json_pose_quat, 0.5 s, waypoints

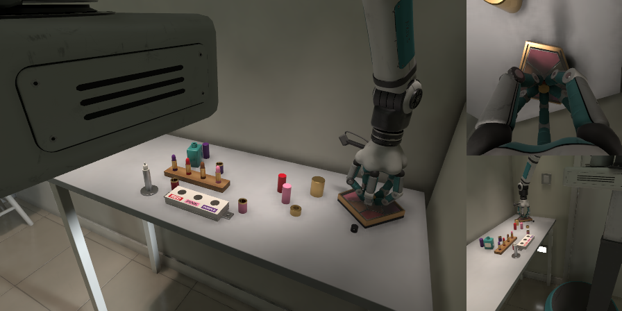R 642 -155 38, 0 0 -100, 37 -93 0, 17, tips 0 -17 143, 15 -5 142, 9 14 142, -10 13 142, -16 -5 143. Base. Camera -13 -269 454, 68 57 -46, 63 -77 -1
{"arm": {"position": [0.642, -0.155, 0.038], "rotation": [0.001, 0.982, 0.190, 0.001], "gripper": 0.017, "thumb": [0.000, -0.017, 0.143], "index": [0.015, -0.005, 0.142], "middle": [0.009, 0.014, 0.142], "ring": [-0.010, 0.013, 0.142], "little": [-0.016, -0.005, 0.143]}, "base": [0.000, 0.000, 0.000]}

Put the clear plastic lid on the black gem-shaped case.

{"arm": {"position": [0.642, -0.154, 0.037], "gripper": 0.026, "thumb": [0.000, -0.022, 0.144], "index": [0.021, -0.007, 0.143], "middle": [0.012, 0.017, 0.143], "ring": [-0.012, 0.016, 0.142], "little": [-0.021, -0.007, 0.143]}}
